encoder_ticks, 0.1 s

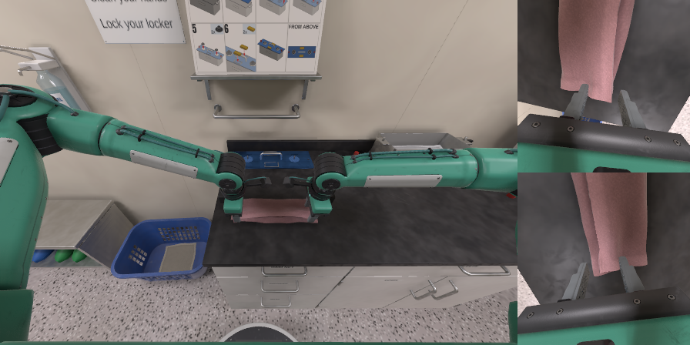R joints 99 46 -106 125 80 -77 -9, 487 -171 54, 15 0 -99, 99 0 15, 46. L joints 108 26 -116 120 87 -67 1, 487 70 55, 15 0 -99, -99 1 -15, 46. Torso joints 588. Base. Head 0 41. Camera 140 -1 536, 75 0 -66, 0 -100 0
3171,2568,839,3471,2964,1177,1942,46,3279,2348,733,3408,3036,1282,2062,46,588,0,0,2048,2049,2518

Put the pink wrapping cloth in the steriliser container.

3161,2549,838,3462,2950,1182,1956,50,3273,2328,727,3393,3028,1295,2072,50,588,0,0,2048,2050,2518
